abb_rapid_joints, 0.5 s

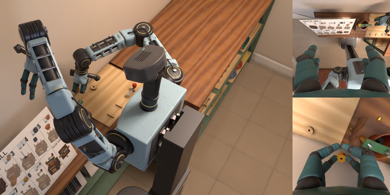R joints 99 38 -104 102 91 -77 -48, 488 -129 160, 9 1 -100, -36 93 -2, 3, tips 19 -11 128, 19 8 127, -19 18 131, -19 -17 131. L joints 170 24 -138 71 -27 115 -61, 376 211 583, 0 0 -100, 0 -100 0, 112, tips 19 66 131, 19 -66 131, -19 -66 131, -19 66 131. Torso joints 775. Base. Camera -318 835 1572, 27 -59 -76, -85 -51 9
T_ROB_R: MoveAbsJ [98.6,38.2,-104.1,101.7,90.7,-77.1,-48.3], vmax, fine, tool0;
T_ROB_R: g_MoveTo 2.8;
T_ROB_R: Set_thumb [18.9,-10.6,128.3];
T_ROB_R: Set_index [18.6,8.4,127.2];
T_ROB_R: Set_middle [-18.6,17.7,131.1];
T_ROB_R: Set_ring [-18.6,-17.2,131.3];
T_ROB_L: MoveAbsJ [170.1,24.1,-138.2,71.2,-27.2,114.9,-60.5], vmax, fine, tool0;
T_ROB_L: g_MoveTo 111.7;
T_ROB_L: Set_thumb [18.6,66.1,131.0];
T_ROB_L: Set_index [18.6,-66.1,131.0];
T_ROB_L: Set_middle [-18.6,-66.1,131.0];
T_ROB_L: Set_ring [-18.6,66.1,131.0];
Set_torso [774.9];
Set_base [0.0,0.0,0.0];

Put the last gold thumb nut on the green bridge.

T_ROB_R: MoveAbsJ [100.6,35.5,-101.1,111.4,92.7,-79.7,-45.1], vmax, fine, tool0;
T_ROB_R: g_MoveTo 5.5;
T_ROB_R: Set_thumb [18.9,-15.3,129.6];
T_ROB_R: Set_index [18.6,14.6,129.0];
T_ROB_R: Set_middle [-18.6,10.3,129.0];
T_ROB_R: Set_ring [-18.6,-9.7,129.0];
T_ROB_L: MoveAbsJ [170.0,24.0,-138.1,71.1,-27.2,114.9,-60.6], vmax, fine, tool0;
